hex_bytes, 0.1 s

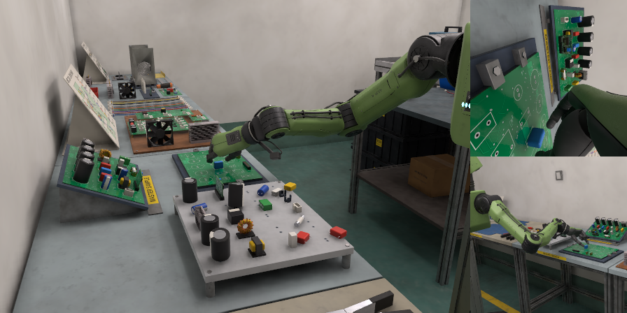R -53 409 1157, -28 64 71, -94 -3 -33, 22, tips 15 21 124, 15 73 125, 7 42 70, -10 40 63. Base. Camera 414, -1 33 94, 100 2 0

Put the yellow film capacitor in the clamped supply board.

800800800800800800C468008008008008008008008008008077FD80F800800800
